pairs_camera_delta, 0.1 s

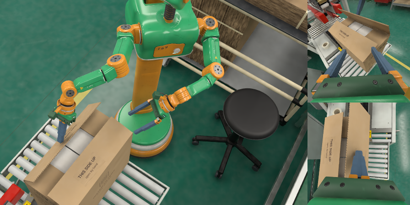R -368 145 1520, -25 84 48, -83 -44 34, 0. L -79 80 1560, -84 47 26, -29 -80 53, 80. Camera 2481, 11 -48 -87

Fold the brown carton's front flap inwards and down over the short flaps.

R: position x=+20 y=+32 z=+27 rotation rx=+0.0 ry=+0.2 rz=-0.4 grip=+1 | L: position x=+0 y=+1 z=+0 rotation rx=-0.1 ry=-0.1 rz=+0.1
